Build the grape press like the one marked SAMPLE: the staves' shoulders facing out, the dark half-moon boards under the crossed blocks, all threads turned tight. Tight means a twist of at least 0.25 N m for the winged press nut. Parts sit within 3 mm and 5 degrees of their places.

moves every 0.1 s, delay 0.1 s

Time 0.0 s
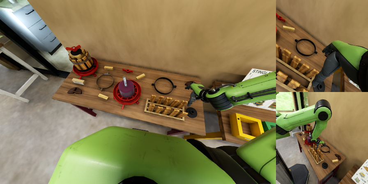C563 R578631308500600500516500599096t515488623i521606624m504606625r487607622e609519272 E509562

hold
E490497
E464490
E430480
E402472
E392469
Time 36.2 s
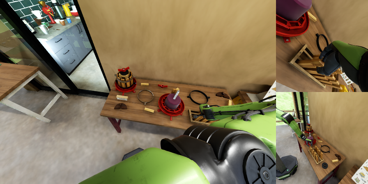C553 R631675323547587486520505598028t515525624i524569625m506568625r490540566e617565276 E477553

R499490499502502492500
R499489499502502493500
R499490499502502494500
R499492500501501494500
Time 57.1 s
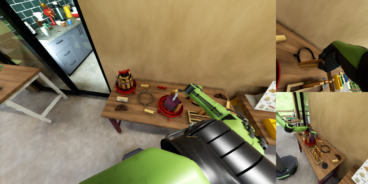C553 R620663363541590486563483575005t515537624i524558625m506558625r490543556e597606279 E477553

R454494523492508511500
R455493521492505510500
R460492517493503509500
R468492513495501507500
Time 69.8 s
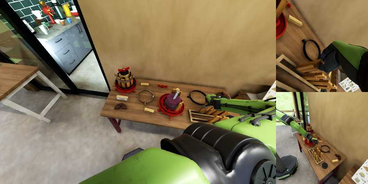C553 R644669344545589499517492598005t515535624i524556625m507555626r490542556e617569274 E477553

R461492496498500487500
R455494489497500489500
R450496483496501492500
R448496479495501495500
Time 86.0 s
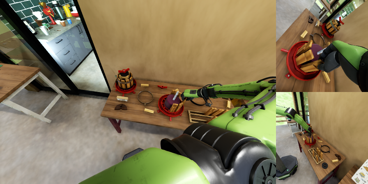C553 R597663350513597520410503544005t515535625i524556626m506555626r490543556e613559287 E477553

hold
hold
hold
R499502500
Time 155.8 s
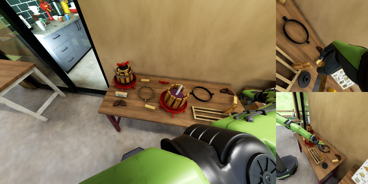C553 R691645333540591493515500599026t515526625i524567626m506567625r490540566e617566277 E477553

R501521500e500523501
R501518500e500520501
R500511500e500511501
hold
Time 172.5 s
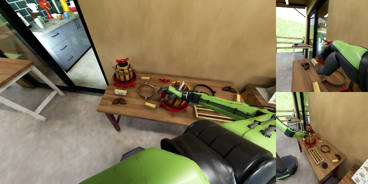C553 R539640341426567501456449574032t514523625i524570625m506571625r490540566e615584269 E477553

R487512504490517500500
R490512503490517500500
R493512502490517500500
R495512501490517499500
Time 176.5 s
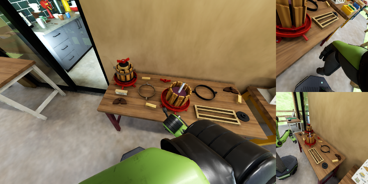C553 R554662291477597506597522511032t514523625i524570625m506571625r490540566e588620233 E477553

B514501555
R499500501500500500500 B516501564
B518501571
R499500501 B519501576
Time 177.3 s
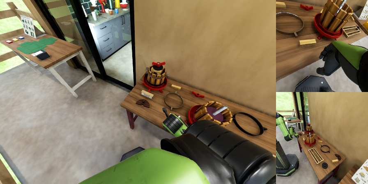C553 R554662292477597506597522511032t514523625i524570625m506571625r490540566e587620234 E477553

B518501572
B517501565
B514501556
B512501547
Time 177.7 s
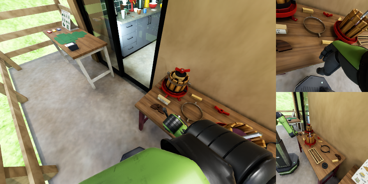C553 R554662291477597506597522511032t514523625i524570625m506571625r490540566e588620233 E477553

B508501535
B506500522
hold
R501500498
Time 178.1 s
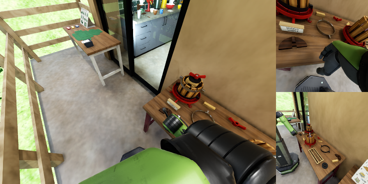C553 R554662291477597506597522511032t514523625i524570625m506571625r490540566e588620231 E477553

hold
hold
hold
hold
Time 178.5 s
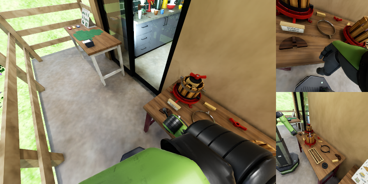C553 R554662291477597506597522511032t514523625i524570625m506571625r490540566e588620231 E477553

R500498500
R500492500e500493500
R500484500e500484500
R500477500e500478500
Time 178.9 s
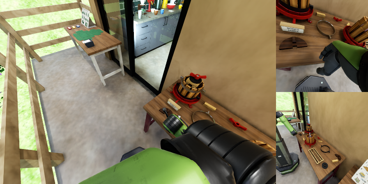C553 R554661291477597506597522511032t514523625i524570625m506571625r490540566e588619231 E477553

R500473500e501477501
R500472500e501476501
R500474500e500476501
R500476500e501476500
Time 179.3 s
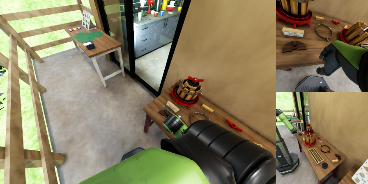C553 R554660291477597506597522511032t514523625i524570625m506571625r490540566e588619231 E477553

R500477500e500477500
R500477500e500477500
R500481500e500477499
R500488500e500481498
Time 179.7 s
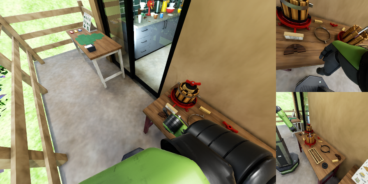C553 R554660291477597506597522511032t514523625i524570625m506571625r490540566e588619231 E477553

R501495500
R500499500
hold
hold
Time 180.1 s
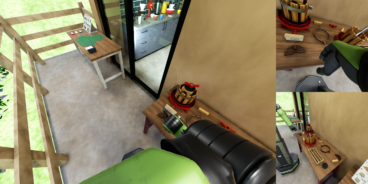C553 R554662291477597506597522511032t514523625i524570625m506571625r490540566e588620230 E477553

hold
R503507508500503499500
R506515517499507497500
R510524526498511496500
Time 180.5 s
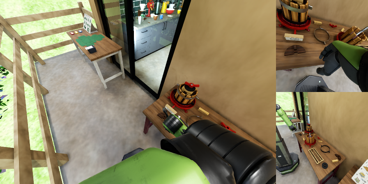C553 R555664294478597506597521509032t514523625i524570625m506571625r490540566e587622233 E477553

R512529533498514495500
R513532538498516495500
R513532540497518495500
R513530539497518495500
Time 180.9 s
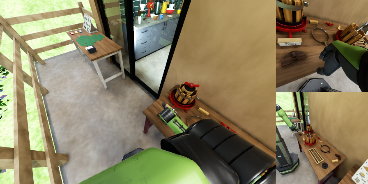C553 R560676307486599507598514488032t514523625i524570625m506571625r490540566e579628246 E477553

R512527538496518495500
R510524536496518495500
R508521534496518496500
R505518530496517496500
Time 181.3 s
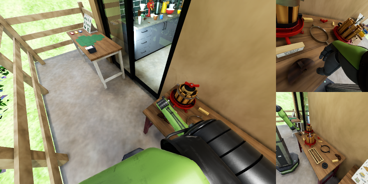C553 R564687322494600503592506462032t514523625i524570625m506571625r490540566e568632264 E477553

R503513525495515497500
R501509518496512498500
R500505512497508499500
R499502505499504499500
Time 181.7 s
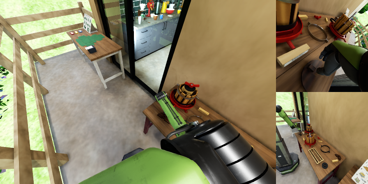C553 R565693332498600497583500445032t514523625i524570625m506571625r490540566e561631277 E477553

hold
hold
R501500500500500500500
hold
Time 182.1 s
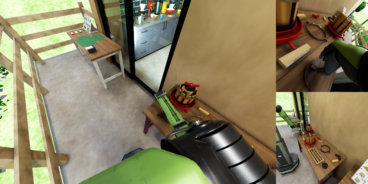C553 R565693332498600497582500443032t514523625i524570625m506571625r490540566e560631278 E477553

hold
R499503501497501500500
R499506503494502501500
R499507504493503501500
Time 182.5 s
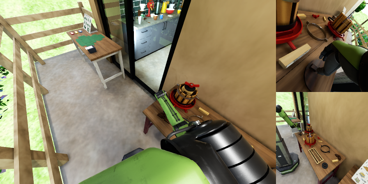C553 R565694333498600494581498442032t514523625i524570625m506571625r490540566e559630281 E477553

R499506503493503500500
R499504502493504500500
R499504502494504500500
R499506501495504500500
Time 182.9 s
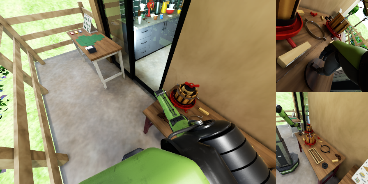C553 R565696334497599484578493438032t514523625i524570625m506571625r490540566e555628288 E477553

R500510500496504500500
R500514500498503501500
R500517500
R500517500501501501500
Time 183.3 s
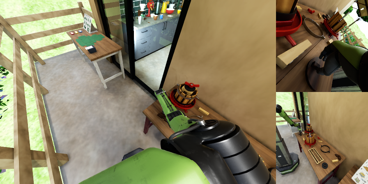C553 R565701334495598480575490435032t514523625i524570625m506571625r490540566e551625293 E477553

R500514500501500501500
R500508500501500501500
hold
hold
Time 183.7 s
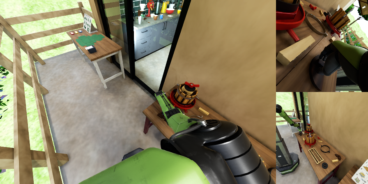C553 R565706334493598481575492435032t514523624i524570625m506571625r490540566e550625295 E477553

Rt501505500i500496500m500496500
Rt501506500i500495500m500495500
Rm500495500
Rt500505500i500495500m500495500
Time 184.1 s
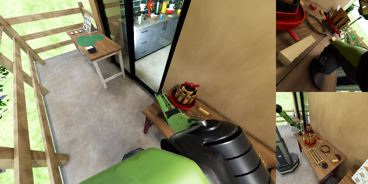C553 R565705334493598481575492435023t515528624i524566625m506566625r490540566e550625295 E477553

Rt500504500i500495500m500495500
Rt500504500i500495500m500495500
Rt500504500i500495500m500495500
R500500500t500505500i500495500m500495500
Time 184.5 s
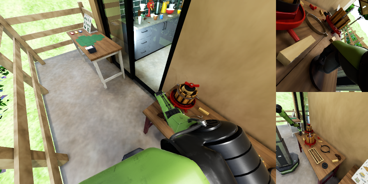C553 R565705334493598481575492435014t515532625i524561626m506561626r490540566e550625295 E477553

Rt500502500i500499500m500499500
Rt500506498i499498499m500498499r500500499
Rt501511496i499497498m499496497r500500497
Rt501513496i499495498m499495497
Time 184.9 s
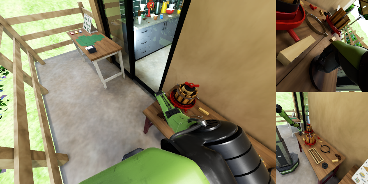C553 R565705334493598481575492435012t515533625i524560625m506561626r490541565e550625295 E477553

Rt501511496r500500497
Rt501512497i499493499m500494498r500500497
Ri499493498
Rt501511497r500500497
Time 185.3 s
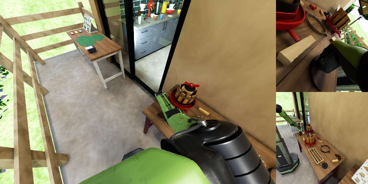C553 R565705334493598481575492434011t515534625i524560626m506560625r490541561e550625295 E477553

hold
Rt501512496i499494498r500501497
R500495500e500495500
R500487500e500486500
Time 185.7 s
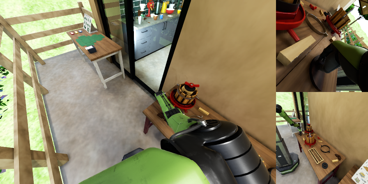C553 R565705334493598481575492435011t515533624i524560625m506560625r490541558e550625295 E477553

R500478500r500501498e500480500
R500473499e501478498
R500473499e501478498
R500477499e500477500
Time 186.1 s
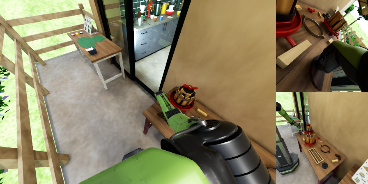C553 R565705334494598481575492435011t515533624i524560625m506560625r490542556e550625294 E477553

R500484499e498479503
hold
hold
hold
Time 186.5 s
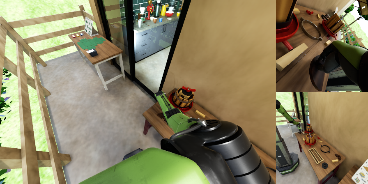C553 R565706333493598481575492434011t515533624i524560625m506560625r490542556e550625295 E477553

R500499501
hold
R502497500
R508491497498499499500
R517484495496497498500
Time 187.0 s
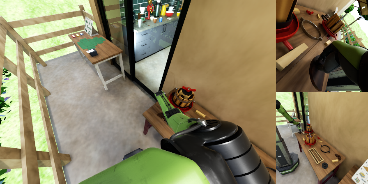C553 R565705334494598481575492435011t515533624i524560625m506560625r490542556e551625294 E477553

R530480493496496497500
R539479493497494496500
R546479492498493495500
R549479492499492494500
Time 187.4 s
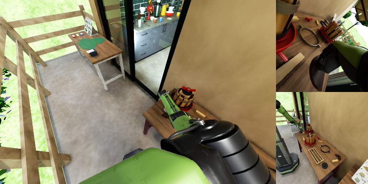C553 R578697331500597476579485440011t515533624i524560625m506560625r490542556e562625289 E477553

R550478492499492493500
R550477492499491493500
R549475493500490493500
R548474495500489492500
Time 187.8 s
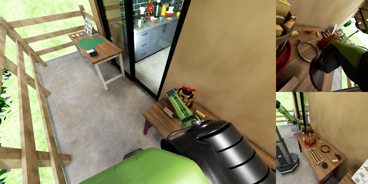C553 R599688328512596475584477451011t515533624i524560625m506560625r490542556e576622281 E477553

R546472497500489492500
R545470499500489491500
R544469502500489491500
R543467505500489490500
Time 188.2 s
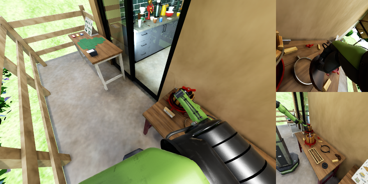C553 R619677327527594479587467464011t515533624i524560625m506560625r490542556e590615276 E477553

R541466508500489490500
R539464511501489490500
R537462513501489490500
R533462515500489490500
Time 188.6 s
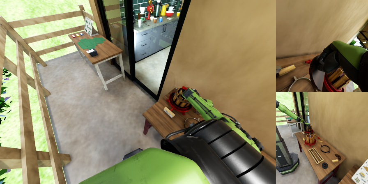C553 R636663331542589485587455478011t515533624i524560625m506560625r490542556e601605274 E477553

R528463516500489491500
R523466516500490492500
R517473513500492493500
R511481510500494495500
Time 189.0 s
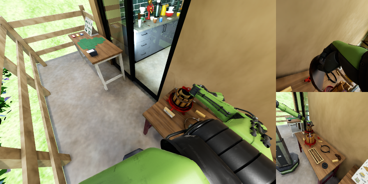C553 R648648338555583492583445491011t515533624i524560625m506560625r490542556e608594275 E477553

R505490505
R501496501500499499500
hold
hold
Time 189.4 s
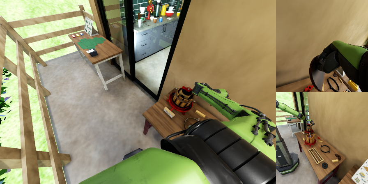C553 R650644340557582494581442494011t515533624i524560625m506560625r490542556e609592275 E477553

hold
B496500501
B490500502
B483500504
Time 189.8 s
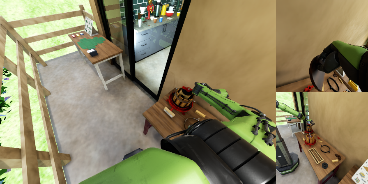C553 R650644340558582494581442494011t515533624i524560625m506560625r490542556e609592274 E477553

B477500505
R501499498 B470500506
B464500507
B458500509
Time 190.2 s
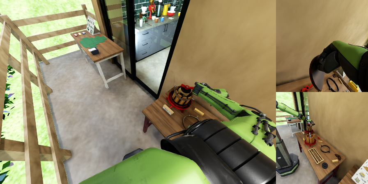C553 R650644340557582494581442494011t515533624i524560625m506560625r490542556e609592275 E477553

B453500511
B447500512
B442499514
B438499515
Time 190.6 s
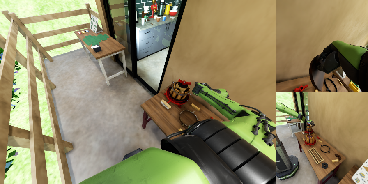C553 R650644340557582494581442494011t515533624i524560625m506560625r490542556e609592275 E477553

B434499516
B431499515
B428499517
B426499517
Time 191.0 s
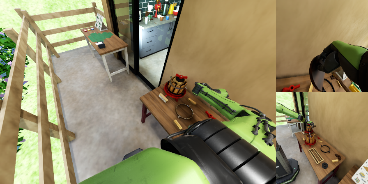C553 R650644340557582494581442494011t515533624i524560625m506560625r490542556e609592275 E477553

B424499518
B423499519
B422499519
B423499519
